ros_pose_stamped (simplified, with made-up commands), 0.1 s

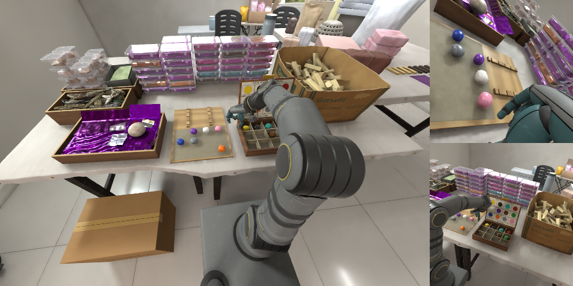R 464 -2 82, 0 0 -100, 72 70 -1, 25, tips 13 13 105, 13 65 106, 6 37 62. Base. Camera 14 148 525, 62 -9 -78, -14 -99 0
pose: {position: {x: 0.4637, y: -0.0019, z: 0.0818}, orientation: {x: -0.388, y: -0.921, z: 0.003, w: 0.001}}
gripper: {position: 0.0253}
thumb: {thumb_x: 0.0125, thumb_y: 0.0131, thumb_z: 0.1048}
index: {index_x: 0.0126, index_y: 0.0651, index_z: 0.1058}
middle: {middle_x: 0.0057, middle_y: 0.0368, middle_z: 0.0620}
base: {forward: 0.0000, left: 0.0000, turn_left: 0.000}

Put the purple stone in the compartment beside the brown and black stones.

pose: {position: {x: 0.4776, y: 0.0723, z: 0.0806}, orientation: {x: -0.388, y: -0.922, z: 0.000, w: 0.000}}
gripper: {position: 0.0251}
thumb: {thumb_x: 0.0126, thumb_y: 0.0124, thumb_z: 0.1049}
index: {index_x: 0.0126, index_y: 0.0652, index_z: 0.1057}
middle: {middle_x: 0.0057, middle_y: 0.0368, middle_z: 0.0621}
